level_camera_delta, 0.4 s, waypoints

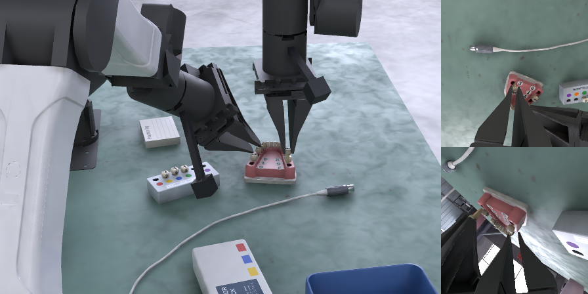R 28 463 855, 63 57 52, -72 68 14, 12. L 76 442 813, 0 100 0, -100 0 -7, 8. Camera 1359, -1 48 88, 100 3 0

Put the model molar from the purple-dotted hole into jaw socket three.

R501499500500500500496 L502503500500501501492
